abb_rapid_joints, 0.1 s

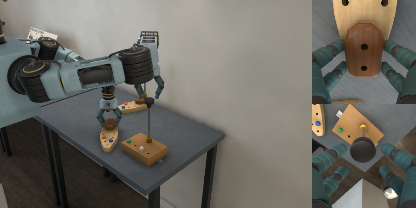R joints 104 47 -101 90 -81 89 -88, 520 -233 278, 0 0 -100, 65 -76 0, 46, tips 19 -31 131, 19 31 131, -19 31 131, -19 -32 131. L joints 81 7 -112 67 -89 65 -161, 499 15 53, 0 0 -100, -73 68 0, 48, tips 19 32 131, 19 -32 131, -19 -30 131, -19 31 131. Torso joints 766. Base. Camera -271 -1000 764, 66 61 -44, 68 -73 1
T_ROB_R: MoveAbsJ [104.2,46.8,-101.2,90.4,-80.7,89.0,-87.7], vmax, fine, tool0;
T_ROB_R: g_MoveTo 46.1;
T_ROB_R: Set_thumb [18.7,-31.3,131.0];
T_ROB_R: Set_index [18.6,31.0,131.0];
T_ROB_R: Set_middle [-18.6,31.2,131.2];
T_ROB_R: Set_ring [-18.6,-31.6,131.3];
T_ROB_L: MoveAbsJ [81.2,7.3,-112.1,67.3,-89.4,65.3,-161.3], vmax, fine, tool0;
T_ROB_L: g_MoveTo 47.9;
T_ROB_L: Set_thumb [18.6,32.3,130.6];
T_ROB_L: Set_index [18.6,-31.8,130.9];
T_ROB_L: Set_middle [-18.6,-30.3,130.7];
T_ROB_L: Set_ring [-18.6,30.7,130.6];
Set_torso [766.5];
Set_base [0.0,0.0,0.0];

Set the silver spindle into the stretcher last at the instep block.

T_ROB_R: MoveAbsJ [104.2,46.7,-101.3,90.2,-80.7,89.0,-87.8], vmax, fine, tool0;
T_ROB_R: g_MoveTo 46.0;
T_ROB_R: Set_thumb [18.7,-31.4,131.0];
T_ROB_R: Set_index [18.6,31.4,130.8];
T_ROB_R: Set_middle [-18.6,31.1,131.3];
T_ROB_R: Set_ring [-18.6,-31.0,131.5];
T_ROB_L: MoveAbsJ [80.3,6.9,-112.4,66.3,-89.7,64.7,-161.7], vmax, fine, tool0;
T_ROB_L: g_MoveTo 33.0;
T_ROB_L: Set_thumb [18.6,18.2,127.9];
T_ROB_L: Set_index [18.6,-8.5,124.9];
T_ROB_L: Set_middle [-18.6,-8.7,124.8];
T_ROB_L: Set_ring [-18.6,9.3,125.5];
